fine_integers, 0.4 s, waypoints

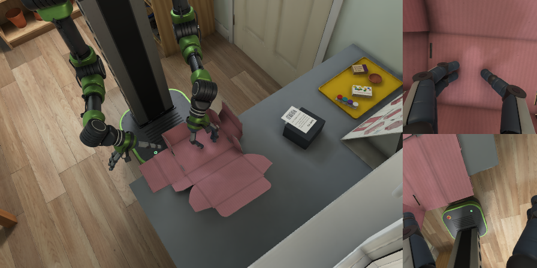R 428 -249 774, 10 3 -99, -25 -97 -5, 126, tips 0 -104 127, 12 102 129, -12 102 129. L 516 26 743, 34 5 -94, -4 -100 -7, 40, tips 0 29 146, 12 -27 147, -12 -29 147. Base. Camera 1076 -256 1845, -47 22 -86, 55 83 -9
42760,-24869,77398,-30731,3952,-1436,12610,0,-10364,12667,1151,10226,12870,-1152,10210,12867,51592,2630,74283,-30365,730,-5333,3978,0,2882,14606,1152,-2721,14670,-1151,-2889,14724,0,0,0

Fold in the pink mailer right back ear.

50178,-28273,78148,-29366,8330,5100,12610,0,-10377,12707,1152,10220,12887,-1151,10217,12859,51537,2647,73071,-30259,756,-5141,5269,0,4219,14845,1151,-2703,14722,-1151,-2792,14724,0,-15,-4
